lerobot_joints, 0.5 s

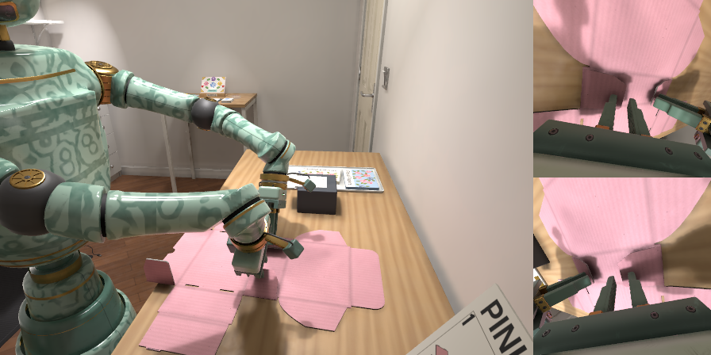R joints 79 7 -79 40 121 -82 47, 614 -26 34, -2 46 -89, 4 -88 -46, 22. L joints 78 19 -81 55 118 -77 54, 608 72 33, 3 -47 -88, 4 -88 47, 20. Torso joints 332. Base. Camera 790 -547 474, -26 88 -40, 96 28 -3
{"right_j1.pos": 79.1, "right_j2.pos": 7.0, "right_j3.pos": -79.2, "right_j4.pos": 39.8, "right_j5.pos": 121.1, "right_j6.pos": -82.0, "right_j7.pos": 46.7, "right_grip.pos": 20, "left_j1.pos": 78.3, "left_j2.pos": 18.6, "left_j3.pos": -81.1, "left_j4.pos": 55.0, "left_j5.pos": 118.5, "left_j6.pos": -76.7, "left_j7.pos": 54.0, "left_grip.pos": 18, "t1.pos": 331.5, "forward.pos": 0.0, "left.pos": 0.0, "turn_left.pos": 0.0}

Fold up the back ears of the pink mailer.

{"right_j1.pos": 86.4, "right_j2.pos": 10.0, "right_j3.pos": -83.9, "right_j4.pos": 48.5, "right_j5.pos": 119.4, "right_j6.pos": -91.3, "right_j7.pos": 60.5, "right_grip.pos": 27, "left_j1.pos": 86.6, "left_j2.pos": 19.7, "left_j3.pos": -85.8, "left_j4.pos": 59.5, "left_j5.pos": 119.2, "left_j6.pos": -88.3, "left_j7.pos": 66.4, "left_grip.pos": 27, "t1.pos": 331.8, "forward.pos": 0.0, "left.pos": 0.1, "turn_left.pos": 0.0}
